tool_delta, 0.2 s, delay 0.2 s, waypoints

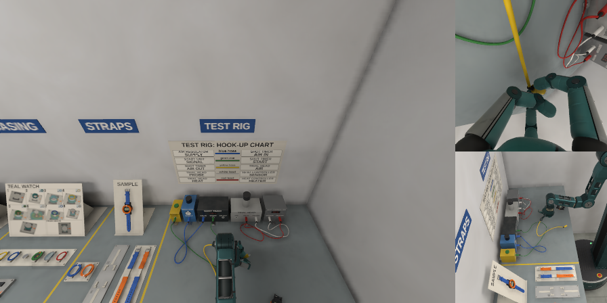R 73 803 320, 58 77 26, 72 -64 27, 23, tips 0 30 106, 12 7 137, -14 8 140. Base. Head 0 33. Camera 1668, 0 55 84, 100 0 0

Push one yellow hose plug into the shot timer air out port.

R527504501496512486486t500500501i483490484m516491487 B500500500 E497501
